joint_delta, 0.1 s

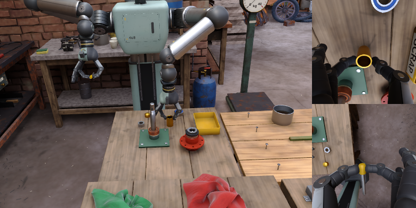R joints 137 55 -120 139 -74 8 -99, 436 -245 1040, 28 0 -96, -1 -100 -1, 8, tips 0 -17 129, 23 78 145, 0 9 130, -23 78 145. L joints 104 24 -125 108 -59 4 68, 479 127 831, 0 0 -100, 23 97 0, 28, tips 0 23 145, 23 -81 144, 0 -22 146, -23 -81 144. Torso joints 711. Base. Camera 1661 84 1544, -88 -2 -47, 1 100 -5

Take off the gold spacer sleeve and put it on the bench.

R500500500499500501499492t500510494i500501500m500486492r500501500 L500500500500500501499497t500501500i500499500m500499500r500500500 B500500500
